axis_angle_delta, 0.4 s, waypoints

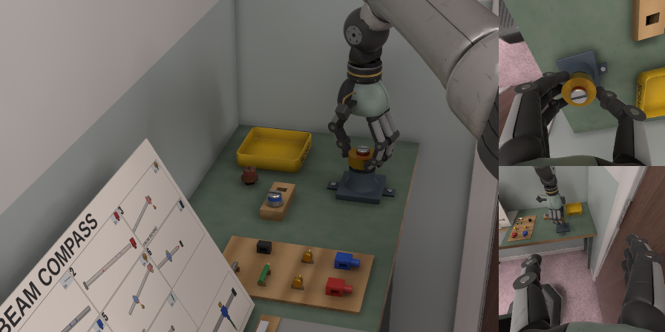R 463 -298 295, 65 58 -50, 68 -74 2, 126, tips 0 -75 145, 23 74 147, 0 74 147, -23 74 147. L 660 55 76, 0 0 -100, 88 48 0, 47, tips 0 29 144, 23 -27 146, 0 -36 147, -23 -26 146. Base. Camera -457 796 778, 80 -37 -48, -43 -90 -2

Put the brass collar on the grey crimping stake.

right position: 0.0 0.0 0.0; rotation: -0.86 0.51 -0.09 0.1
left position: 0.0 -0.1 -0.1; rotation: 0.00 0.00 -1.00 53.2; gripper: 3.3; thumb: 0.0 -0.3 -0.1; index: 0.0 0.2 0.0; middle: 0.0 0.5 0.0; ring: 0.0 0.4 -0.1
base: 0.0 0.0 0.0
